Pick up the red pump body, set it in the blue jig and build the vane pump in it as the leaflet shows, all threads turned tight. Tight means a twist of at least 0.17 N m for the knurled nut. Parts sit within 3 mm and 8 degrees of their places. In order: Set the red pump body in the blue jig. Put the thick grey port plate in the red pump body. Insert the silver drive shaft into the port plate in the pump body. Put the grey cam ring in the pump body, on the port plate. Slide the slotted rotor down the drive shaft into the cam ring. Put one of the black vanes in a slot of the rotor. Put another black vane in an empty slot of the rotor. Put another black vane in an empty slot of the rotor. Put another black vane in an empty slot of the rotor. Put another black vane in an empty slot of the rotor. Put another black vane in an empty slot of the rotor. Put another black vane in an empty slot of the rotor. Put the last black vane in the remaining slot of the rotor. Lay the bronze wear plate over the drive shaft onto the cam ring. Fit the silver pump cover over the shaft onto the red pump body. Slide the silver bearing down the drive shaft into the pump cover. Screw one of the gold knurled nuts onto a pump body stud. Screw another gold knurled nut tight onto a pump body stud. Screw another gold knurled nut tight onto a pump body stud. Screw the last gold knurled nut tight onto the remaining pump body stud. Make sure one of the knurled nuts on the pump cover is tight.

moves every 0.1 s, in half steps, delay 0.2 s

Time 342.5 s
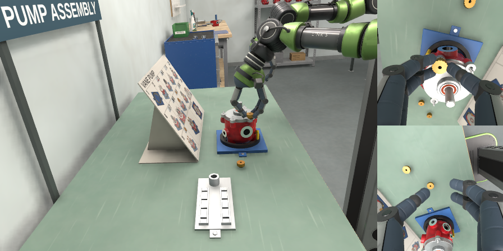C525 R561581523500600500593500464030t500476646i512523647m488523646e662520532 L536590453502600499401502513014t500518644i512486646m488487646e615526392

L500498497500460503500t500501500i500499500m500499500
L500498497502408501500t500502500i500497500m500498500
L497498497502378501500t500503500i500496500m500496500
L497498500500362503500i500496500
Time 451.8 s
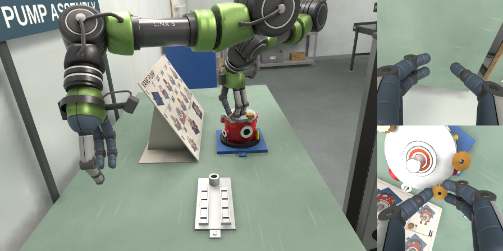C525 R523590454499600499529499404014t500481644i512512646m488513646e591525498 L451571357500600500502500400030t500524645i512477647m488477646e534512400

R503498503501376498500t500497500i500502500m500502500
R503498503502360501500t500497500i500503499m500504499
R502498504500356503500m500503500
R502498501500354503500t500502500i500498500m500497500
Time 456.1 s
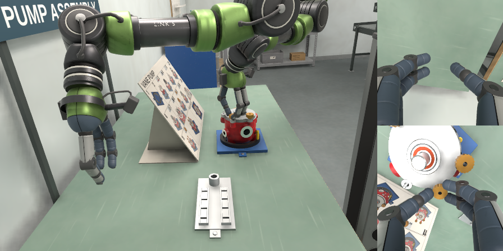C525 R523590454500600499548499412014t500482644i512512645m488513646e593526500 L451571357500600500502500400030t500524645i512477647m488477646e534512400

R503498503500504500500
hold
hold
hold
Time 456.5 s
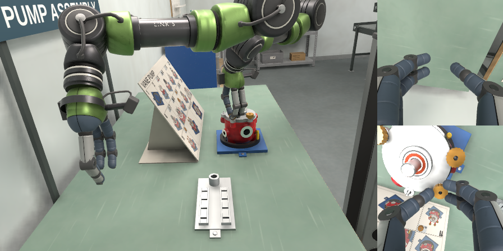C525 R523590454499600500537500407013t500483644i512512646m488514646e592526499 L451571357500600500502500400030t500524645i512477647m488477646e534512400

hold
R503498503
hold
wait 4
R503498503500528500500t500511496i500490496m500488495
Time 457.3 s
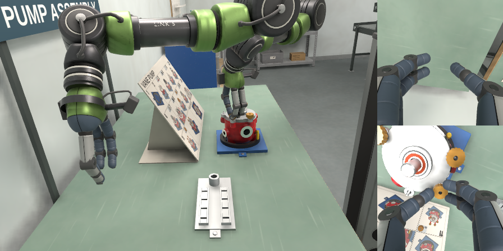C525 R523590454500600500537500407013t500483644i512513646m488514646e592526499 L451571357500600500502500400030t500524645i512477647m488477646e534512400

R503498503500554500500t500520491i500483492m500481491
R503498503500552500500t500524488i500479490m500477489
Rt500524488
Rt500518491m500481491
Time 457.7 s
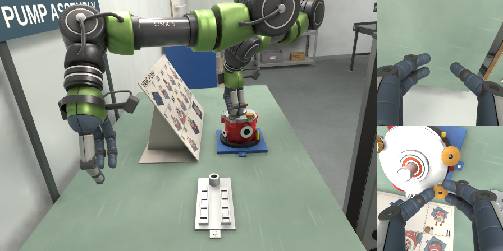C525 R523589454499600500514500401004t500489641i512510645m488511645e589524497 L451571357500600500502500400030t500524645i512477647m488477646e534512400

R503504505t500519491
hold
hold
R503504505498464499500t500516492i500484492m500483492
R503504503498426499500t500505498i500494497m500494497
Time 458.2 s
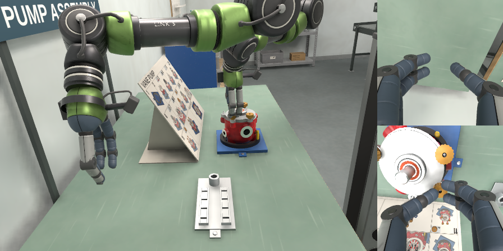C525 R523589454499600500512500401004t500489641i512511645m488511645e588524496 L451571357500600500502500400030t500524645i512477647m488477646e534512400

R503504503500396500500t500493503i500507501m500506501
R503504503500386500500t500488504i500511501m500511501
R503506503502384501500t500486505i500513502m500512502
R500506503502382501500t500484505i500508501m500508501
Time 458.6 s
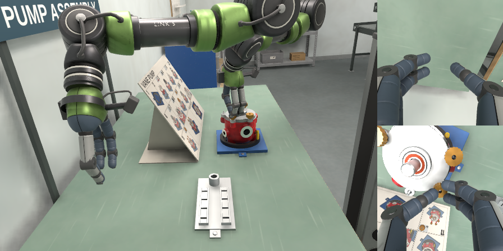C525 R523589454500600499549499413007t500489641i512513645m488513645e594527501 L451571357500600500502500400030t500524645i512477647m488477646e534512400

R500506503502382501500t500485504i500503500m500502500
R500500500499382502500t500496501i500496500m500495500
R502496501499382502500t500501499m500495500
R502496501497390503500i500495500m500495500
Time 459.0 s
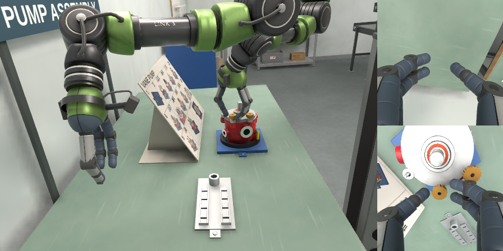C525 R523590454501600500592499462033t500472646i512523646m488522647e602530509 L451571357500600500502500400030t500524645i512477647m488477646e534512400

R502496501499422504500t500502499i500498500m500499500
R500496500499458504500t500505499i500498499m500498499
Rt500503500i500497500m500498500
Rt500504500i500498500
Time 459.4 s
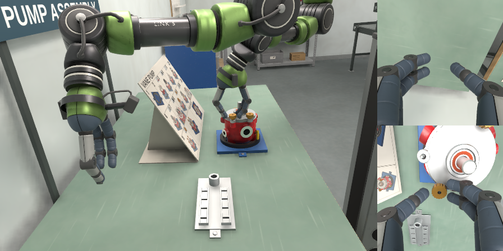C525 R523590454500600501598500518026t500475645i512518646m488518647e606531514 L451571357500600500502500400030t500524645i512477647m488477646e534512400

Rt500504500
Rt500504500
Rt500504500
R503500503t500502499i500497499m500497499
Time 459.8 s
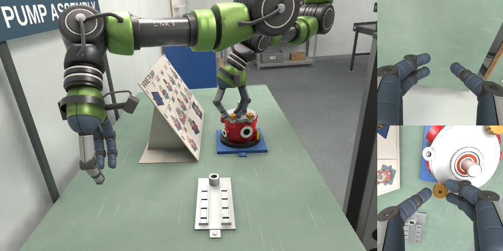C525 R523589454500600500598500521019t500480645i512516646m488516647e606531514 L451571357500600500502500400030t500524645i512477647m488477646e534512400

R505502504t500505498i500495498m500494498
Rt500507497i500493498m500493498
hold
Rt500509497m500494498
Rt500510496i500494498m500493497
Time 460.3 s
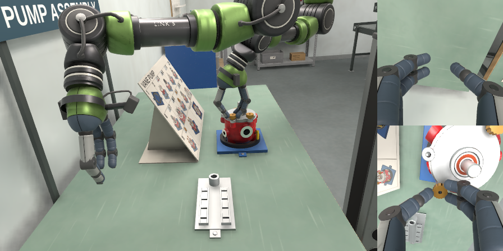C525 R523590454500600500598500521014t500482645i512513646m488514646e606531515 L451571357500600500502500400030t500524645i512477647m488477646e534512400

Rt500511496i500493498m500492497
hold
hold
R506500502500534500500
R506500502498566499500
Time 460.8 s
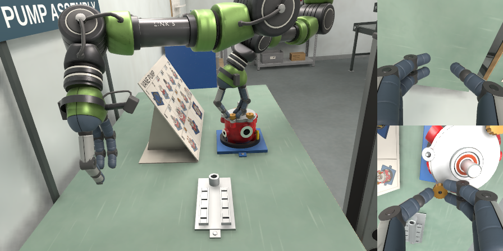C525 R523590454500600500598500521014t500482644i512513646m488513646e606531515 L451571357500600500502500400030t500524645i512477647m488477646e534512400

R505500504498594499500
R505500504500602500500
R505500504502606501500
R505500504502600501500
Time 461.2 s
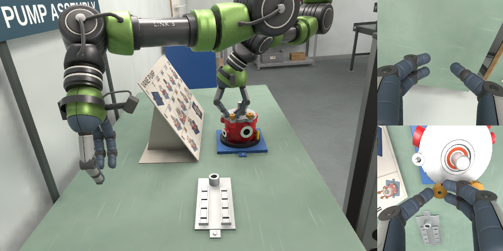C525 R523590454500600499598499478013t500482644i512513646m488513646e603531511 L451571357500600500502500400030t500524645i512477647m488477646e534512400

R505500504502572501500
R505500504500540500500
hold
hold
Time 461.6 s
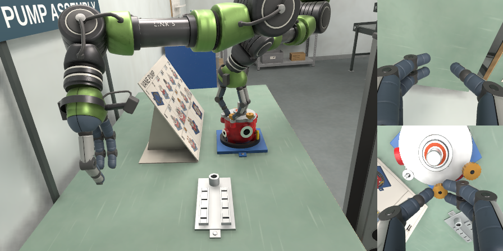C525 R523590454499600499578500438014t500482644i512513646m488513646e599529505 L451571357500600500502500400030t500524645i512477647m488477646e534512400

hold
R505500504501500498500
hold
hold
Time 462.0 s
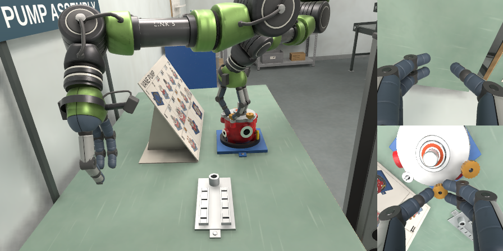C525 R523590454499600499577500436014t500482644i512513646m488513646e598529505 L451571357500600500502500400030t500524645i512477647m488477646e534512400

R505500504500528500500t500518492i500488494m500486494
R505500504500552500500t500526487i500481491m500479491
R505500504500552500500t500526487i500481491m500479490
Ri500481491m500478490
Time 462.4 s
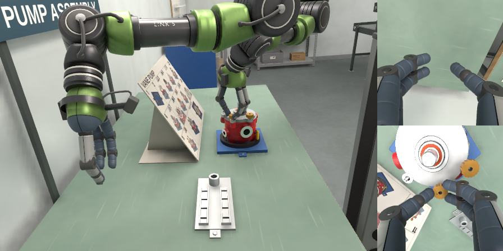C525 R523590455499600499568500427012t500484643i512512645m488513646e597528503 L451571357500600500502500400030t500524645i512477647m488477646e534512400

Rt500519491m500480491
hold
hold
R505506504500530497500t500517491i500483492m500481491
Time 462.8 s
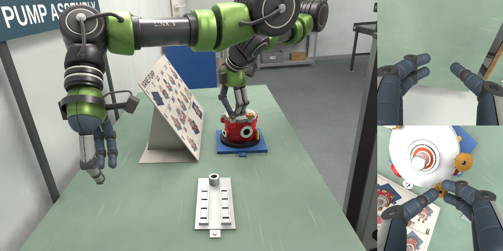C525 R523589454499600500558500418005t500489641i512511645m488512645e595527502 L451571357500600500502500400030t500524645i512477647m488477646e534512400

R505506504500554497500t500516492m500482492
R505506504501552498500i500484493
Rt500516493m500483492
R505506504500512500500
